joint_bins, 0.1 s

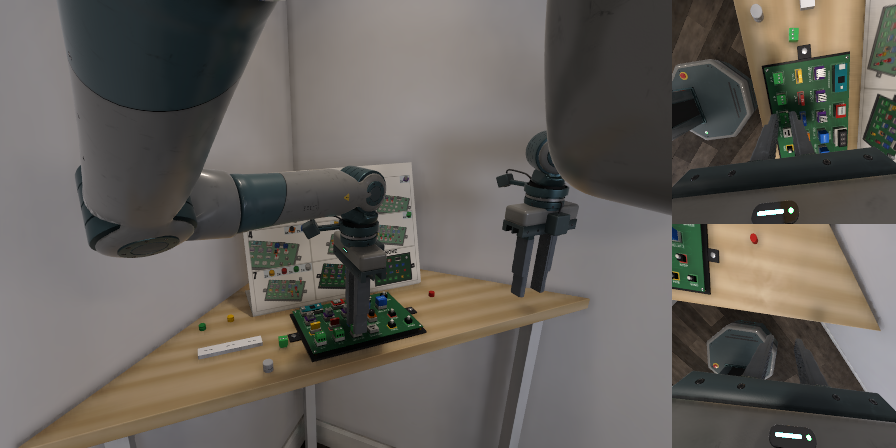R joints 35 53 -61 120 55 -90 59, 444 -287 97, 0 0 -100, 1 -100 0, 40. L joints 51 19 -82 93 -127 86 -17, 528 38 44, 1 0 -100, 100 0 1, 22. Torso joints 866. Base. Camera -30 287 449, 89 -33 -32, -35 -94 0

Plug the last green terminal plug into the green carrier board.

128 128 128 128 128 128 128 79 130 132 129 131 130 129 125 44 128 128 128 128
